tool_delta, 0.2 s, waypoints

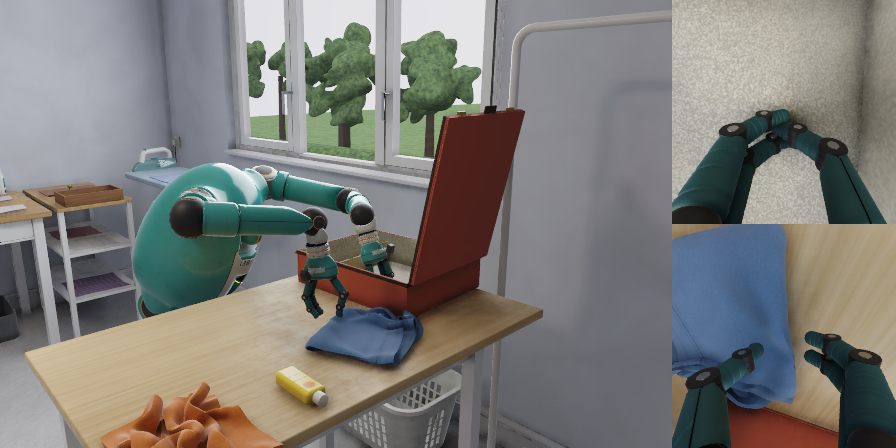R -27 567 1327, 14 99 -8, -87 16 46, 45, tips 0 -31 146, 12 31 147, -12 31 147. L 134 606 1567, 26 93 -27, -72 0 -70, 0, tips 0 -5 139, 12 -2 145, -12 11 137. Base. Camera 624, 0 25 97, 100 1 0

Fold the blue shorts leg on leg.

R501492508500500500501t500500499i500500500m500500499 L490497520501498500501t500504504i500501500m500491507 B500500500
